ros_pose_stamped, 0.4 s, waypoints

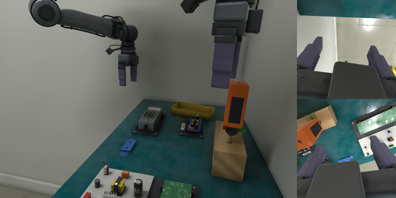R 243 -289 256, 0 0 -100, -76 -65 0, 94. L 217 294 127, 0 0 -100, -69 -72 0, 94. Base. Camera -33 -592 326, 35 89 -30, 93 -36 2
right_pose: {position: {x: 0.2429, y: -0.2891, z: 0.2557}, orientation: {x: 0.908, y: -0.418, z: 0.000, w: 0.002}}
right_gripper: {position: 0.0940}
left_pose: {position: {x: 0.2166, y: 0.2938, z: 0.1270}, orientation: {x: -0.927, y: 0.374, z: -0.002, w: 0.001}}
left_gripper: {position: 0.0940}
base: {forward: 0.0000, left: 0.0000, turn_left: 0.000}

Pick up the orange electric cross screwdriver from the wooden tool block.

right_pose: {position: {x: 0.2423, y: -0.2888, z: 0.2556}, orientation: {x: 0.908, y: -0.418, z: 0.000, w: 0.001}}
left_pose: {position: {x: 0.2163, y: 0.2940, z: 0.1268}, orientation: {x: -0.927, y: 0.374, z: -0.001, w: 0.001}}
base: {forward: 0.0424, left: 0.0087, turn_left: 0.147}
